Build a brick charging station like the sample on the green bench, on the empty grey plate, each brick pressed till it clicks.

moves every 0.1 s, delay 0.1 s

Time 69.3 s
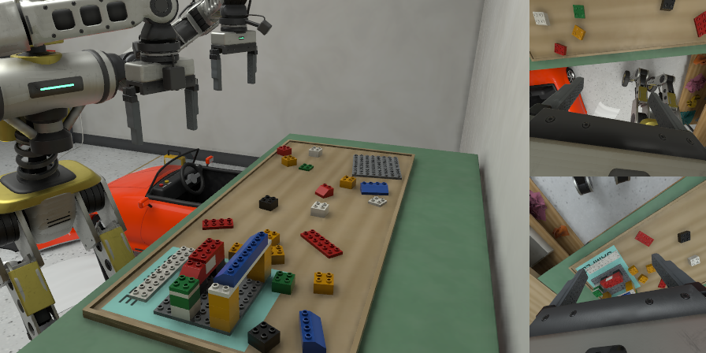C522 R456560445500600500565500576110e391517416 L482555534500600500435500424110e456517599

hold
B500500506
B500500521
L500500501 B500500536
R501500502 B500500543
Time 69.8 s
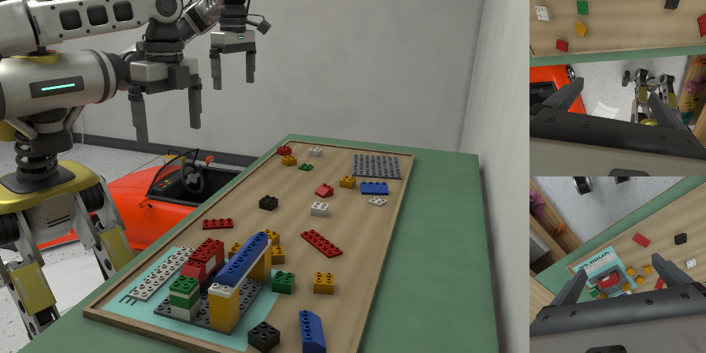C522 R459560448500600500562500578110e393517416 L481555538500600500438500421110e454517601

B500500536
R500500500 B500500519
B500500507
R499500498 L500500499 B501500506
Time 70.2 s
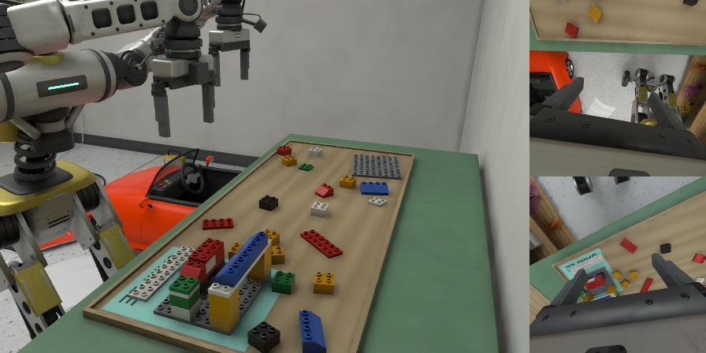C522 R464560457500600500555500583110e403517420 L478555548500600500445500416110e444517609

B501500513
B502500520
B502500527
B503500533
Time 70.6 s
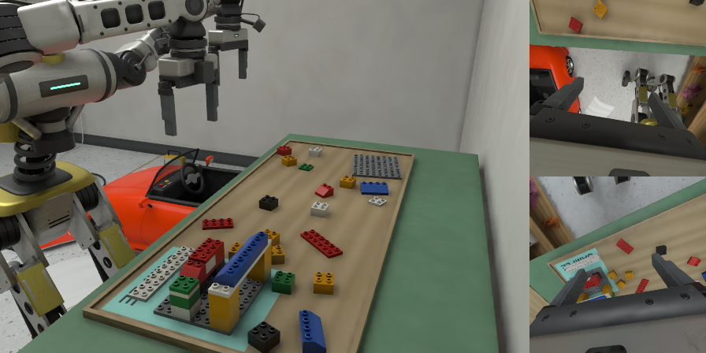C522 R466560460500600500552500586110e406517420 L477555552500600500449500414110e441517612

R501500501 B503500538
B504500544
L500500501 B504500549
B505500554
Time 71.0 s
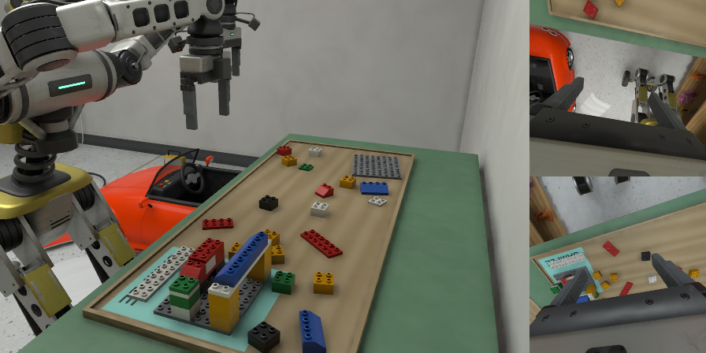C522 R473560472500600500541500591110e417517425 L473555564500600500460500409110e431517618

B505501559
B505501564
R500500501 B505500568
L499500500 B506500572
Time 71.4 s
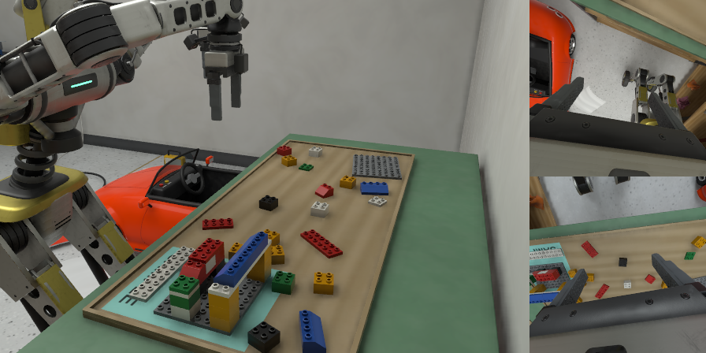C522 R481560494500600500522500598110e438517437 L462555584500600500479500402110e408517629

B507500575
B507501578
B507501580
B507501583
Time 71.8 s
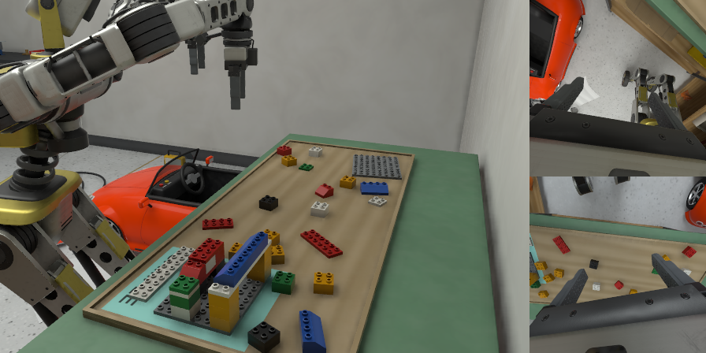C522 R485560519500600500499500600110e456517454 L446555602500600500502500400110e383517634

B507500585
B507500586
B507500587
B507501587
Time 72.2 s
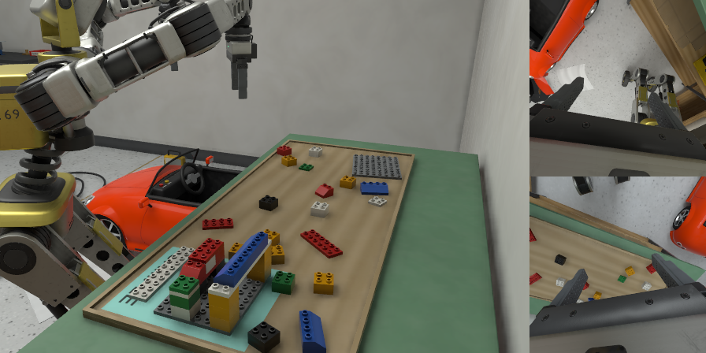C522 R483560543500600500477500597110e467517470 L426555616500600500524500403110e361517633

B507501587
B508501587
B508500586
B507500585
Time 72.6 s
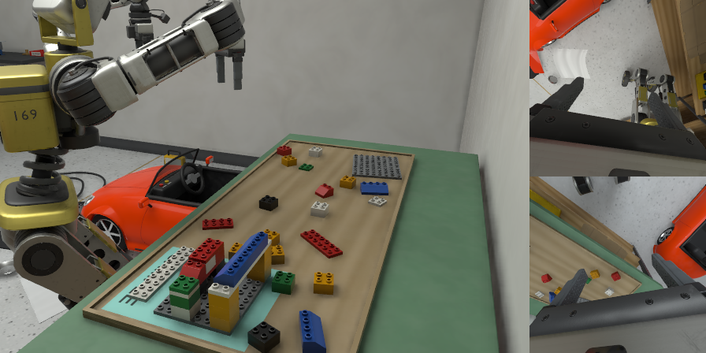C522 R473560573500600500450500586110e479517502 L397555627500600500551500414110e327517623

B507501583
L499500500 B507501581
B506501578
B506500574
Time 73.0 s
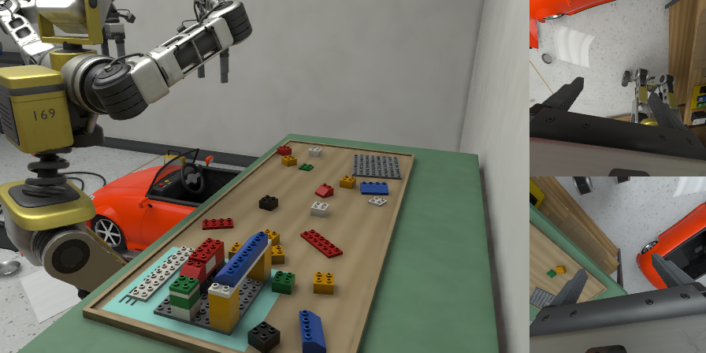C522 R457561596500600500431500572110e480517528 L371555629500600500570500429110e304517609

B506500571
B506500568
B505501564
L500500500 B505500559
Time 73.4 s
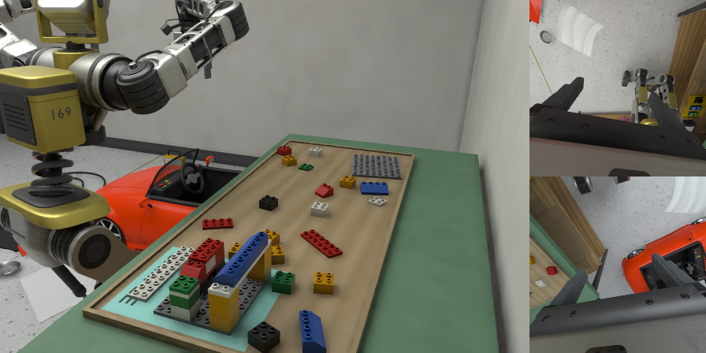C522 R443560609500600500419500558110e478517544 L352555627500600500582500442110e291517597

B505500554
B504500548
B503500543
L500500500 B503500538
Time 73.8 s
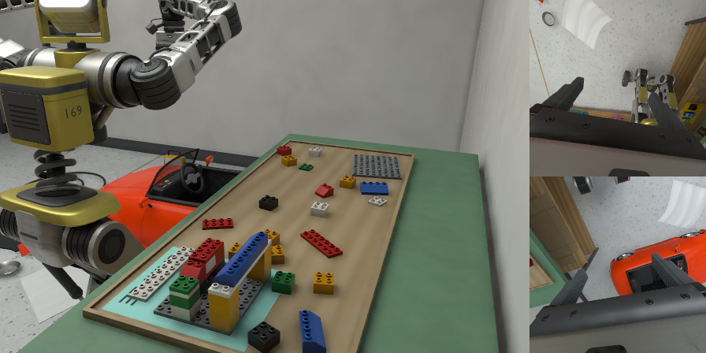C522 R429560619500600500411500545110e473517561 L336555622500600500590500456110e280517582

R501500499 B503500533
B503500526
B502500520
B501500514
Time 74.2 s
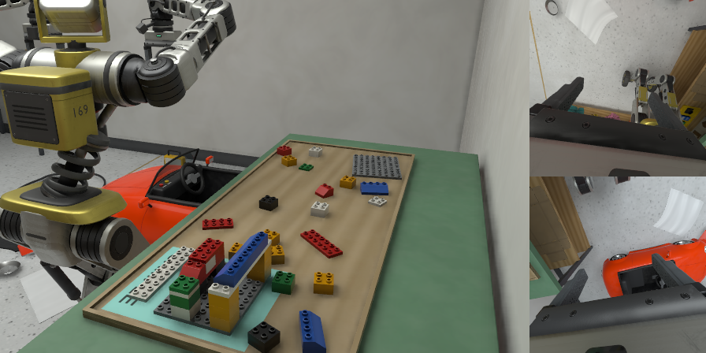C522 R419560623500600500407500536110e469517572 L327555618500600500593500465110e274517571

R501500500 L501500500 B500500508
hold
hold
hold
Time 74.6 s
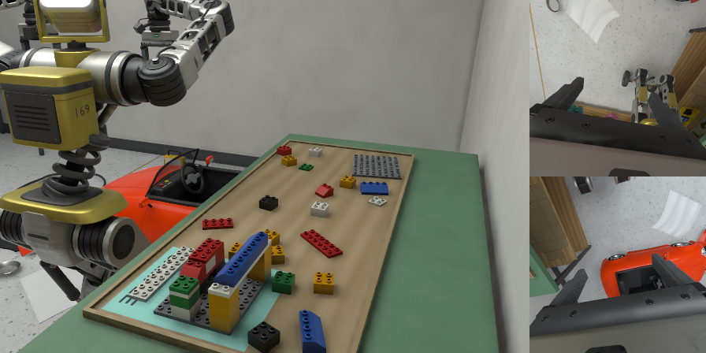C522 R418560624500600500406500535110e468517573 L326555617500600500594500466110e274517570

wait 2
R499499499500499501500
R497498497499498502500
R495497495498497504500
R492496492498496506500
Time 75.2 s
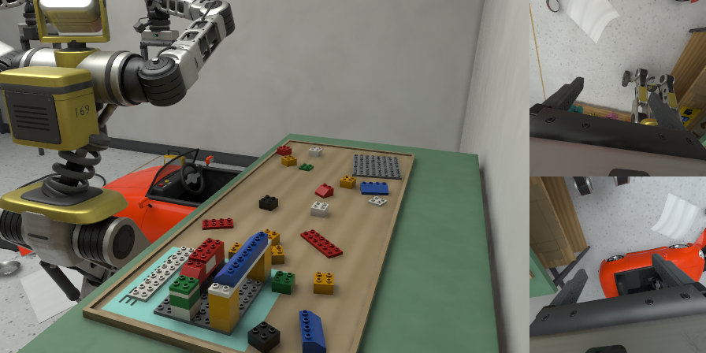C522 R417560623498600499406498533110e468517573 L326555617500600500594500466110e274517570

R491494490498494508500e507508501
R490491487497492509500e508510501
R489488486497491511500e508510501
R488485484497490512500e509510500
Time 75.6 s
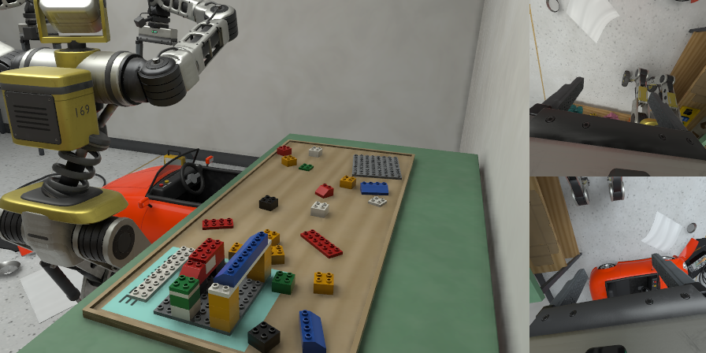C522 R413557618486599495404488524110e471520573 L326555617500600500594500466110e274517570

R490483481497488514500e511512500
R492480479498487515500e513514499
R494476478499487517500e514514498
R497472476500486518500e514516498
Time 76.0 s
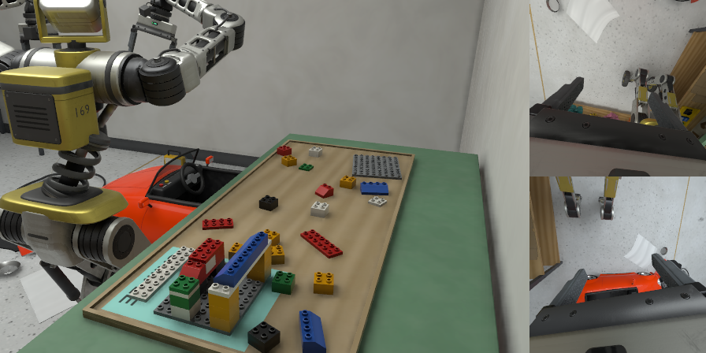C522 R409547609465593487406465505110e477526572 L326555617500600500594500466110e274517570

R502470475501484519500e515518497
R507468474502484519500e515518496
R512467472504484520500e517519494
R517466470506484521500e518520492
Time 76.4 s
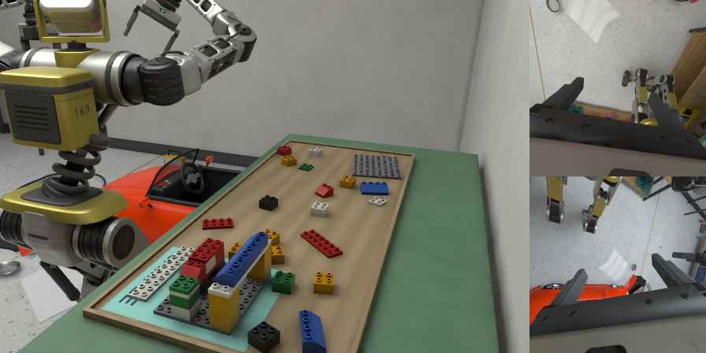C522 R410536599446582481419444486110e482532571 L326555617500600500594500466110e274517570

R523467470508484521500e518522491
R529468469510485520500e516522491
R534470466512486520500e518522488
R537474464514486519500e517523487
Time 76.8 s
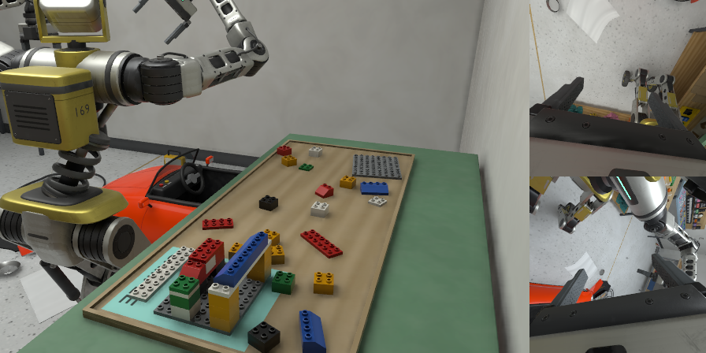C522 R423520584427564477448425458110e492543565 L325555617500600500594500466110e273517570

R540479462516487518500e516524485
R541483460517488517500e515524484
R540484456517487517500e512520486
R536485451517484517500e507519490
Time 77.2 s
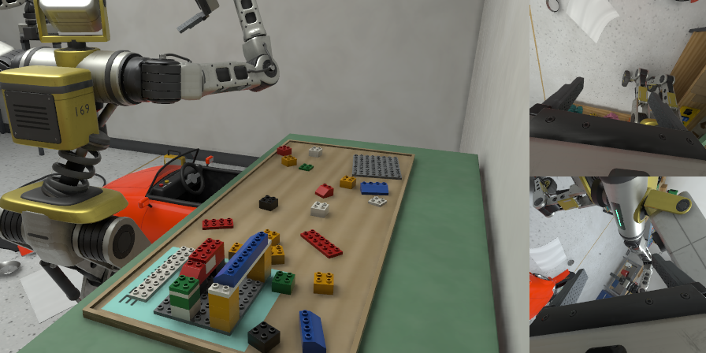C522 R438513569417551477474429435110e497551560 L326555617500600500594500466110e273517570

R533485444514479518500e499520498
R535482436511472519500e488517510
R540483433507465519500e478511521
R547487434504461514500e473502526
